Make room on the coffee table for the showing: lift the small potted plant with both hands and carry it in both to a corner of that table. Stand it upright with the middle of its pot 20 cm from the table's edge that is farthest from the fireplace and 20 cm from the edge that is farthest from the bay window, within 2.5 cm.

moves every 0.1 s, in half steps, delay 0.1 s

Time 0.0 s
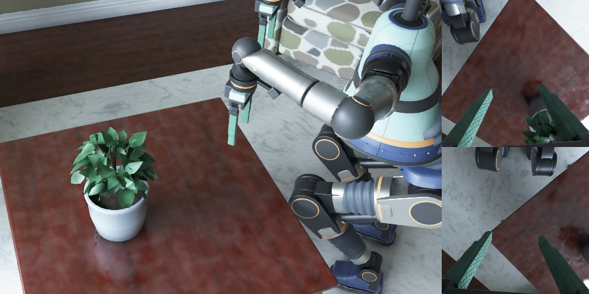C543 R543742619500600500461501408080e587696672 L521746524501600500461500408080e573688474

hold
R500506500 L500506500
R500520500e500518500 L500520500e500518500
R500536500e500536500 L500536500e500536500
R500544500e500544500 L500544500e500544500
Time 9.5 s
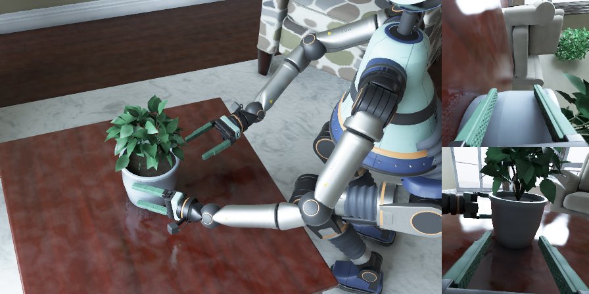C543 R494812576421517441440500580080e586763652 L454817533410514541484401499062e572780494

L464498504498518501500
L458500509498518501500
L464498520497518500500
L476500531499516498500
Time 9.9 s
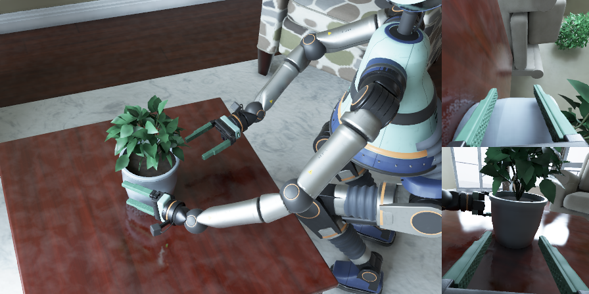C543 R494812576421517441440500580080e586763652 L446817537417514555485401502062e556773501

L499500527500510500500
L523502520
L536502517
L539502522
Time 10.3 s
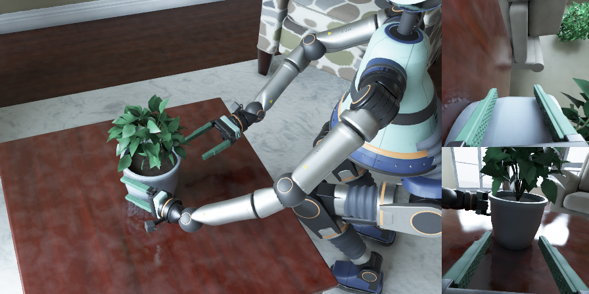C543 R494812576421517441440500580080e586763652 L448817540420514558485401502062e557773500

L536502517
L527500514
L516500510
L511500509
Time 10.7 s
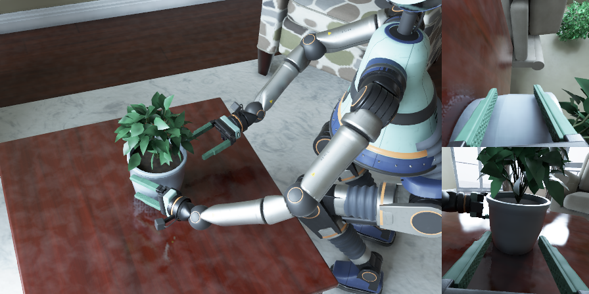C543 R494812576421517441440500580080e586763652 L453817542419514558485401502062e562774496

hold
hold
L495500504498506501500
R498500501 L484500503498510501500
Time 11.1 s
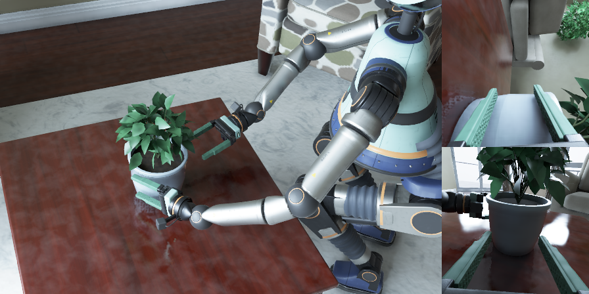C543 R494812576421517441440500580080e586763652 L453817542420514558485401502062e563774495

L478500505500510500500
R500498503 L477500509500510500500
R500498503 L482500518500512500500
R498500504 L491500523499510498500
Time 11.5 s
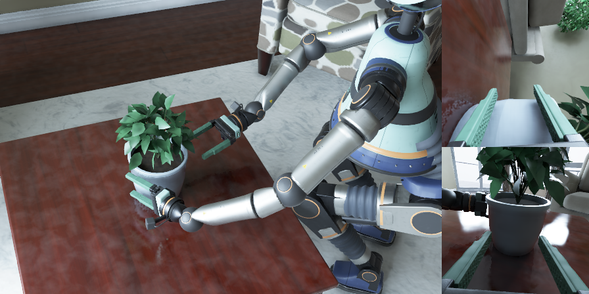C543 R494811577421517441440500580080e586763652 L449817544425513565486401504062e555772502

L510500521499506498500
L523500515
R498500501 L536500517
R500500503 L537500513
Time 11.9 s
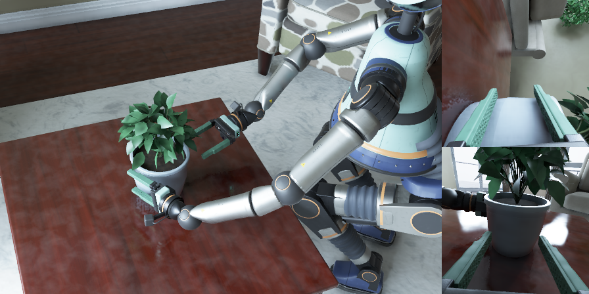C543 R494812577421517441440500580080e586763653 L451817547427514567484401504062e554771503

L532500510
R500498503 L525500508
L516498507
hold
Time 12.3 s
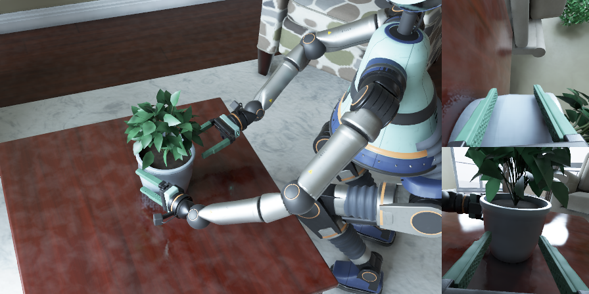C543 R494811578421517441440500580080e586762653 L456817548427514567484401504062e560772496

L505498506
hold
R499500498 L502498506
R496500495 L494500502500506503500
R494500492 L484500500500508503500
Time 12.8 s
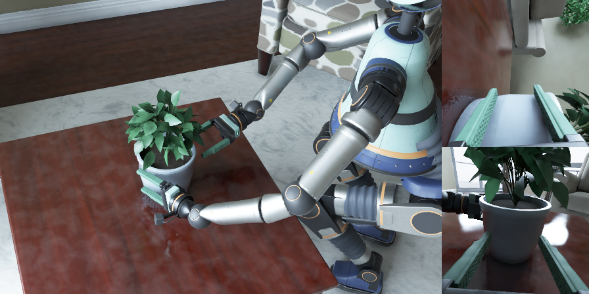C543 R494811578421517441440500580080e586762653 L457817548427514567484401504062e561772495

R491502492 L479500503498508501500
R488500489 L479498510500510500500
R488500489 L485498513500510500500
R491500492 L495500515499508498500
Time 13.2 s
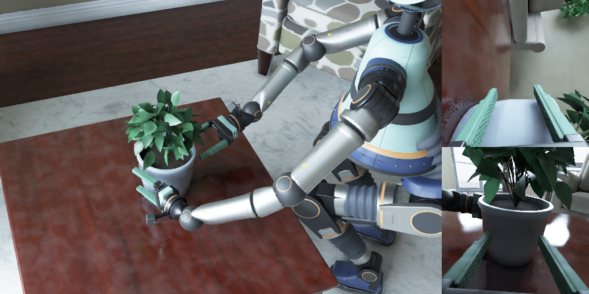C543 R492811576421517441440500580080e586762649 L453817549432513572486401505062e554771503

R491500492 L503500516
R491500492 L510500512500502500500
R489500491 L515500511
R491500492 L519502516
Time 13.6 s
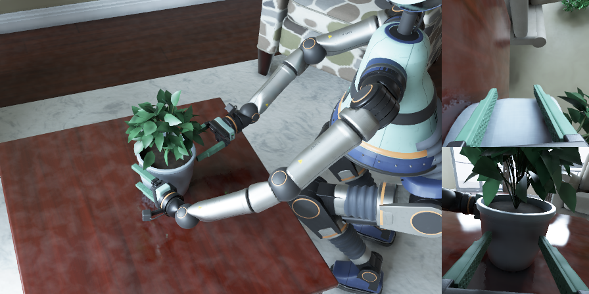C543 R489812574421518441440500580080e585762644 L453817552435514574485401506062e553771504

R492498491 L521502522
R488498489 L525502526
R487494488 L525500526
R484488487 L524496525
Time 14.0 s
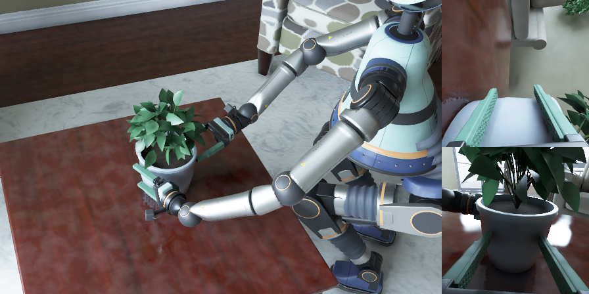C543 R489812573422517439438501579080e585762644 L454816552433515573483402505062e555771501

R484470487 L523482527
R484450487 L522466529
R481428487 L520446530
R480422486 L522440529
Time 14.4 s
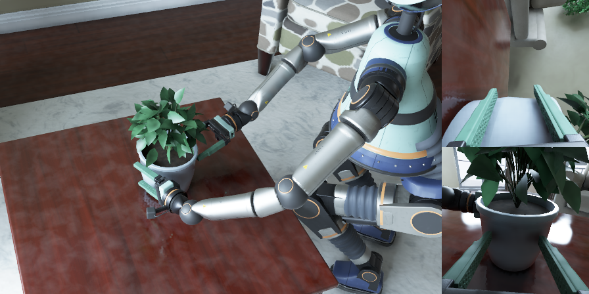C543 R490809573423520439438501579080e584760648 L454814552433515573484402506062e556769497

R480424486 L522442529
R481428487 L523448530
R481440487 L523458530
R481452487 L523468530
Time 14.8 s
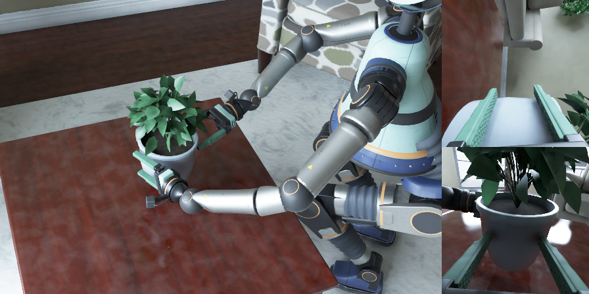C543 R490798573423520439438501579080e583755654 L454803552433516572483402506062e557763490

R480464488
R480472488
L522494532
hold
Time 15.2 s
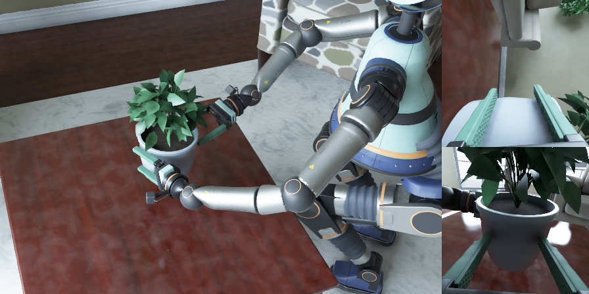C543 R490794573423520439438501578080e582752655 L454799552433516572483402505062e558762489

R481476490 L523492533
R484474500 L526492543
R488474513 L530492556
R490474525 L534492568
R493474532e502484524 L536490577
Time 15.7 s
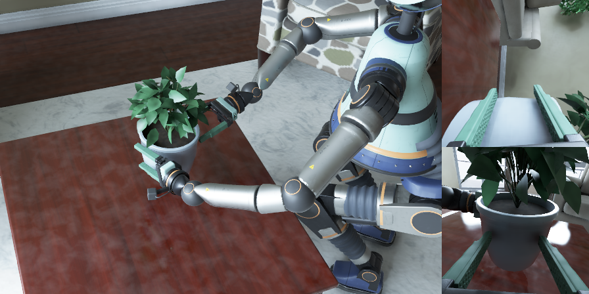C543 R491794577423520439438501579080e583752658 L455799556433516572483402505062e558762489

R497472542 L539488585
R499470551 L541488594
R501472560 L544488601
R503472566 L547490607
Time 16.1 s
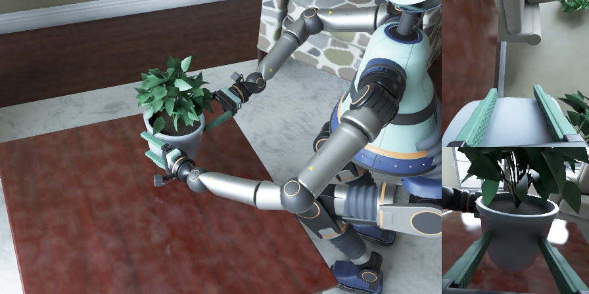C543 R495793590423520440438501579080e586749670 L459798569433516573483402505062e558765491

R505474567 L548492609
R505476567e530500545 L548494609
R502480564e530500538 L546496606
R501484560e527500532 L544502601
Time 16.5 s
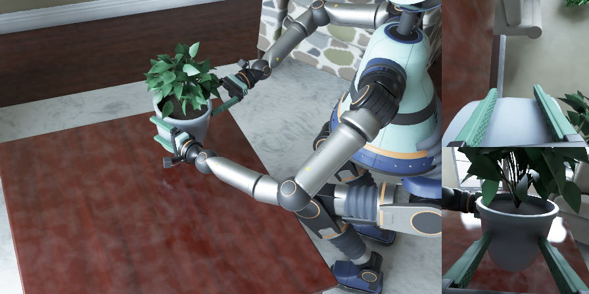C543 R500793608423521440439501579080e595750684 L464798586433515573483402505062e557770497

R500494552e515494521 L545510593
R497502542 L542518583
R492510528 L536528570
R486518512 L531534552
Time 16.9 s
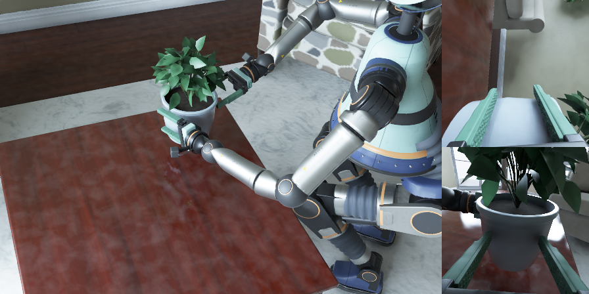C543 R505799622422521440439501579080e601748692 L469804601433515573483402505062e559780509

R484520500 L529538541
R481518493 L526534533
R480512486 L523528527
R480506486 L525524526
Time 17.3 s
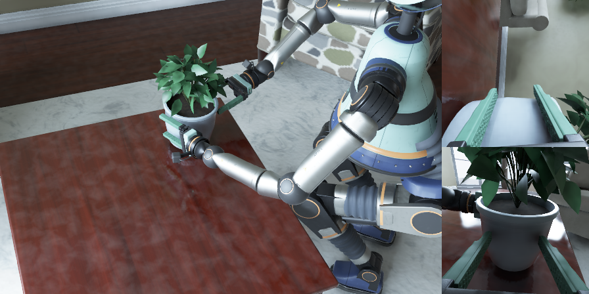C543 R505809624422521440439501579080e600752689 L469813603433515573483402505062e561784515

R480500486 L525518526
R479494484 L524512525
R479486484
hold
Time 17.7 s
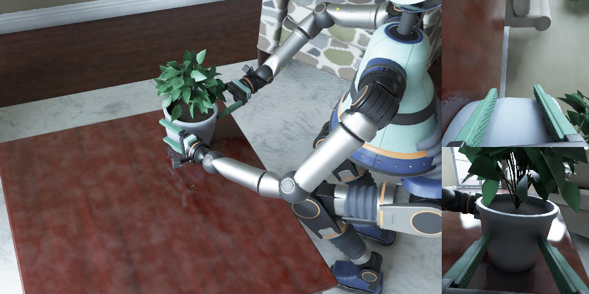C543 R505812624422519440439501579080e599754687 L469817603433515573482402504062e562785517

R481486484 L525498526
hold
L524498525
R485486489 L520496520
R492486494 L513496512
R498486501 L504498505
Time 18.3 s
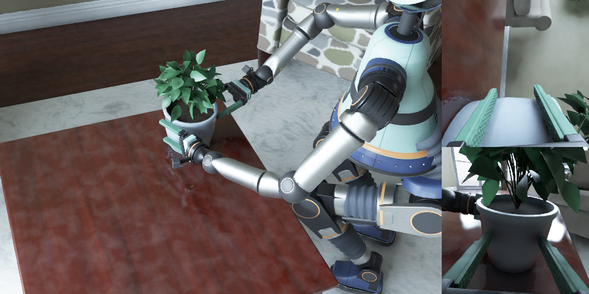C543 R505812624422519440439501579080e599754687 L469817603434515573482402504062e562785517

R506486508 L495498491
R517490517 L488498471
R528500523 L488498449
R537496529 L502496435e506484448
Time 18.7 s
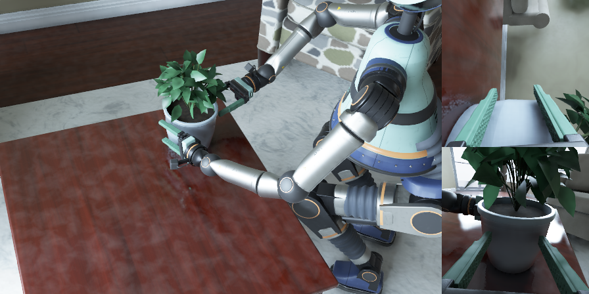C543 R508810627421518441440500580080e603754691 L468816599435514575486401506062e561783514

R547492534 L516494423498500501518
R551488538 L526488420
R551484538 L533484419
R544482533 L534480429
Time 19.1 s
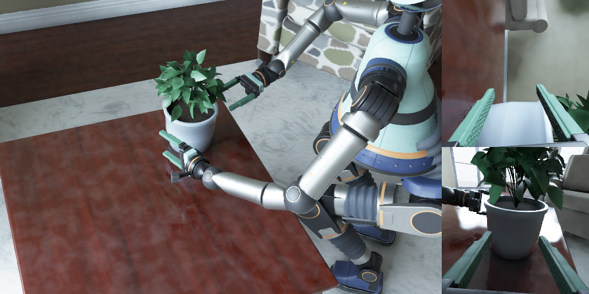C543 R518808635421518441440500580080e613750700 L472815583435514574486401507080e567779498

R536482527 L532480442
R527482519 L523482456
R518488511 L515488474
R508496506 L508494488
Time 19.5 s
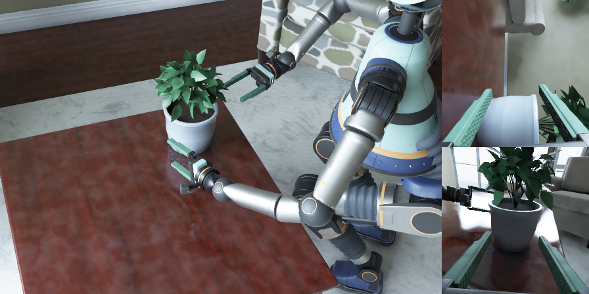C543 R525804640421518441440500580080e618747704 L478811572435514574486401507080e572776490

R503498503
hold
hold
hold
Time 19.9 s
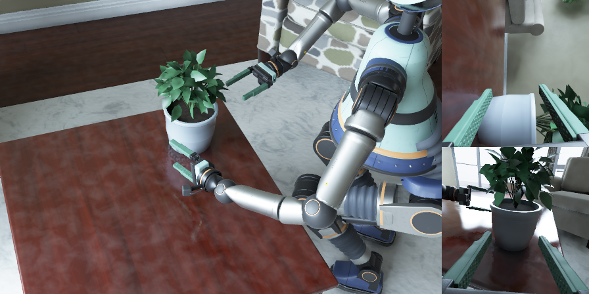C543 R526804640421518441440500580080e619747705 L479810570435514575486401506080e573776488

hold
hold
hold
hold
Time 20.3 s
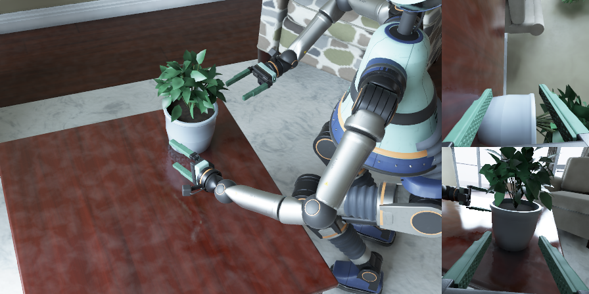C543 R526804640421518441440500580080e619747705 L479810570435514575486401506080e573776488

hold
hold
hold
hold
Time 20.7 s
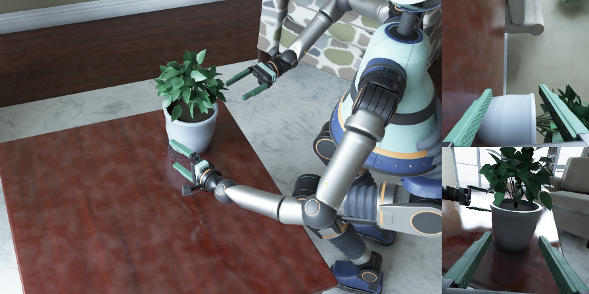C543 R526804640421518441440500580080e619747705 L479810570435514575486401506080e573776488

done
